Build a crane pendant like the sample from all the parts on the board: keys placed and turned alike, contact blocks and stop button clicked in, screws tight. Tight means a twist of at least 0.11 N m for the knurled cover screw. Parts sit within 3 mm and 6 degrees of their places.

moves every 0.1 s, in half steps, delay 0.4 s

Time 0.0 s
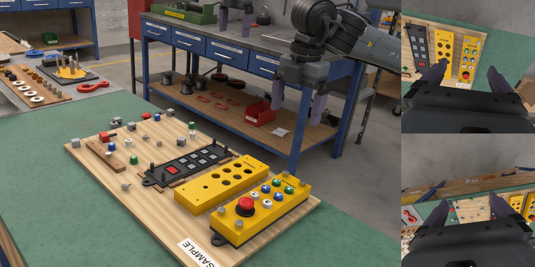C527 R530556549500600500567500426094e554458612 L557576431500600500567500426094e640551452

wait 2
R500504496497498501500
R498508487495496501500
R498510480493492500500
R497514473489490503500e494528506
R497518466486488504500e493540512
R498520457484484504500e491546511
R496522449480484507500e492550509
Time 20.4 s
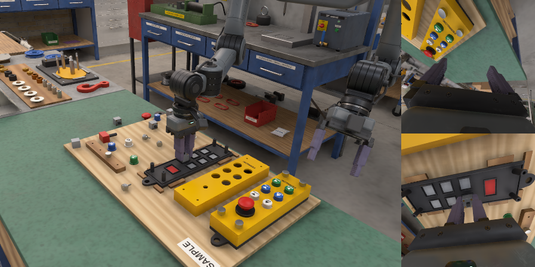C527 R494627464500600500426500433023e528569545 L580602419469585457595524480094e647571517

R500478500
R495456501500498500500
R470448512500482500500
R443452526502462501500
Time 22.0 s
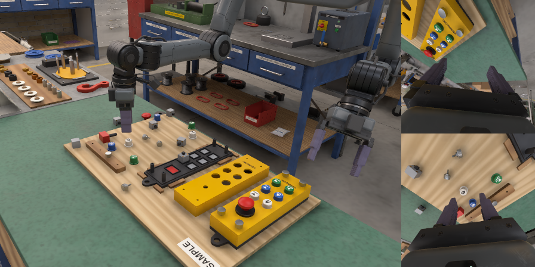C527 R447616485500600500521500402052e513566547 L580602419469585457595524480094e647571517

R494524503
hold
hold
hold
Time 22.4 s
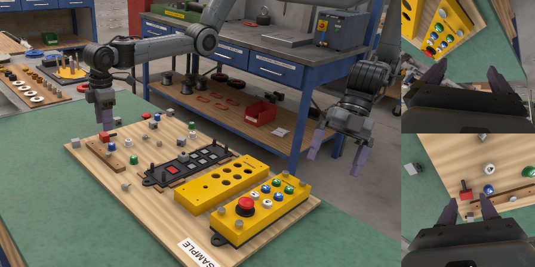C527 R430623493500600500558500418052e501561547 L580602419469585457595524480094e647571517

hold
hold
hold
R503518499
R503536499
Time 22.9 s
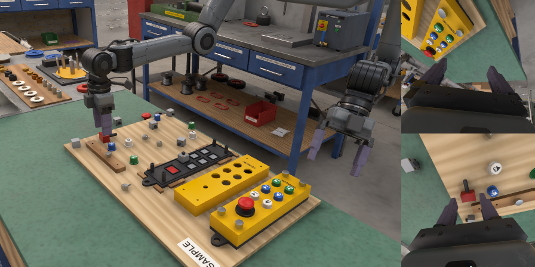C527 R429624493500600500558500419052e501561547 L580602419469585457595524480094e647571517

R502538501e490496506
R500530500
R499518502
hold
R500500500
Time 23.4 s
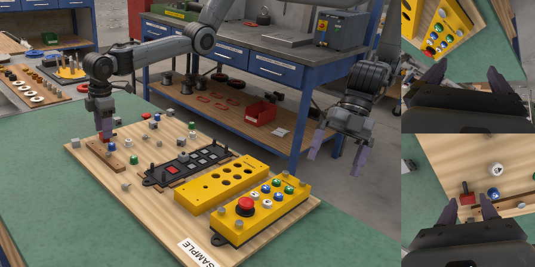C527 R430628493500600500558500419052e501561547 L580602419469585457595524480094e647571517

R500498500499500502460
R500500500499500502460
R500502500500500500460
R500500500500500500460
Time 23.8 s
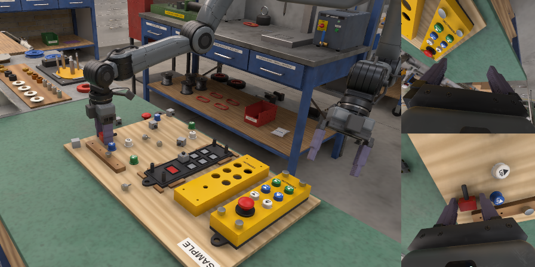C527 R430633493500600500558500419052e499560548 L580602419469585457595524480094e647571517

R498498499500500500464
R500500500
R500496500
R500482500
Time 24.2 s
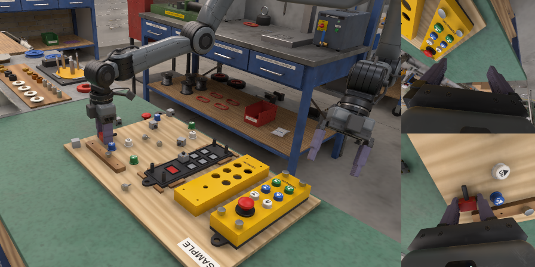C527 R430633493499600500558500419036e499560548 L580602419469585457595524480094e647571517

R503472502
R515480514
R525500524
R519520518
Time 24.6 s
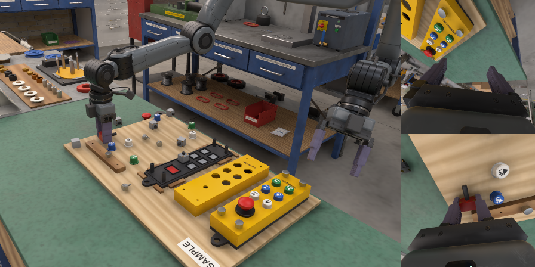C527 R430632493499600500558500419035e500560548 L580602419469585457595524480094e647571517

R506526506500500500517
R497516498
hold
hold
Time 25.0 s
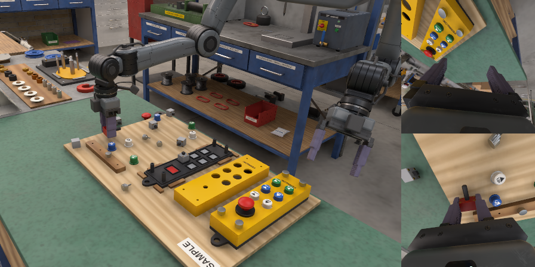C527 R433630497499600500558500419035e504563550 L580602419469585457595524480094e647571517

hold
hold
R500496500
R502472501
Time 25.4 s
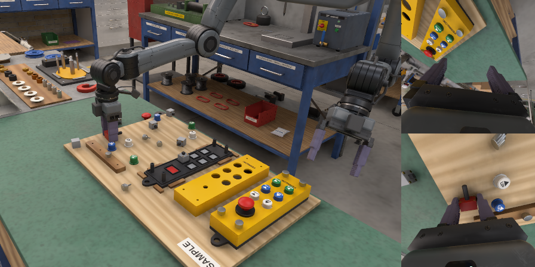C527 R433633497499600500558500419049e504563551 L580602419469585457595524480094e647571517

R498448499
R487450490
R479468485
R484492488
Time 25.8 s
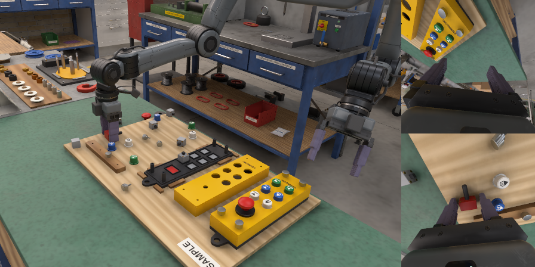C527 R433631497499600500558500419052e504564551 L580602419469585457595524480094e647571517

R495512497
R502514501
hold
hold
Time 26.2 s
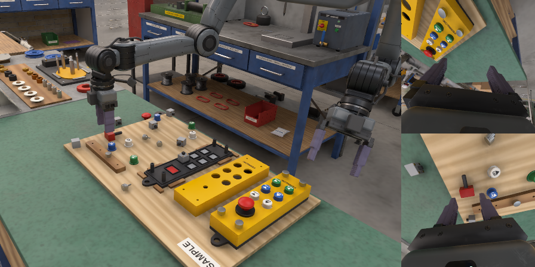C527 R430622495499600500558500419052e503562549 L580602419469585457595524480094e647571517

hold
R500500500
hold
hold
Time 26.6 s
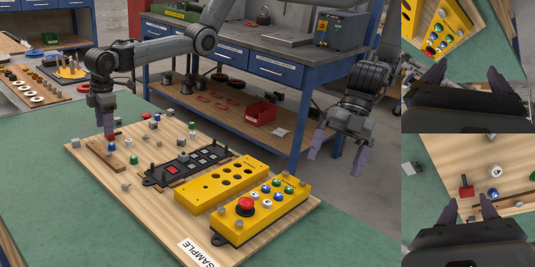C527 R430624495499600500558500419052e502562548 L580602419469585457595524480094e647571517

R498518499501500498500
R498536499
R497538501
R497530501500498500460
R500516500500498500460
R500504500500500500460
hold
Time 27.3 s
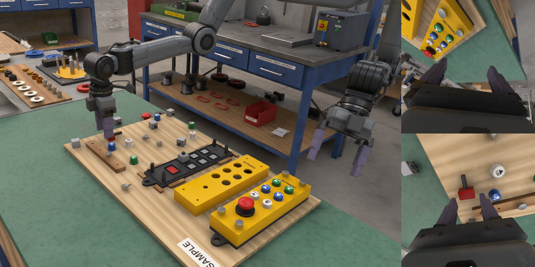C527 R430630494500600500558500419052e500561548 L580602419469585457595524480094e647571517

R500500500
R500500500500500500461
hold
hold
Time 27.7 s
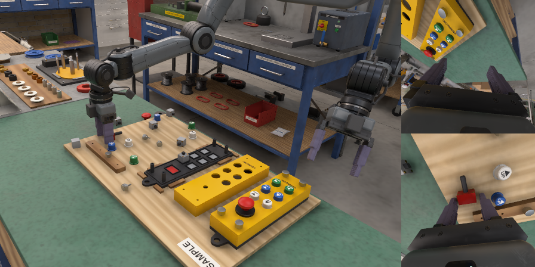C527 R430633494500600500559500419052e500560548 L580602419469585457595524480094e647571517

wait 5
Le524500484
Le540500472
Le538498471
Le531498472
